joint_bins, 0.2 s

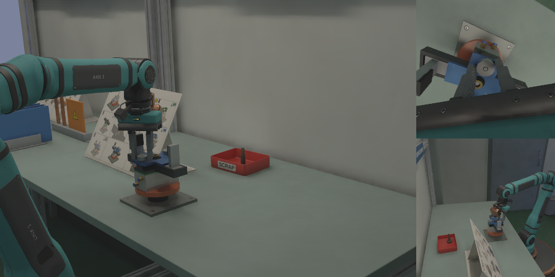R joints -21 -26 123 0 83 -15, 372 121 150, 0 -1 -100, -59 81 0, 34. Camera -416 -1111 584, 62 74 -26, 76 -65 -4

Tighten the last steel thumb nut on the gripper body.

127 128 128 126 128 46 79
